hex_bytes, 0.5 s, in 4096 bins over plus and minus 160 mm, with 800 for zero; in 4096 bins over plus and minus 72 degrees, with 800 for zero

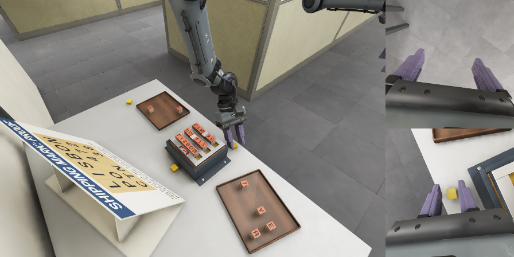R 142 530 406, 24 84 -49, -91 1 -42, 34. L 665 344 607, 0 100 0, 50 0 87, 94. Camera 561, -1 74 67, 100 2 0

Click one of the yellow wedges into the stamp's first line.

7EA80781C7FB4FC800A42800800800800800800000
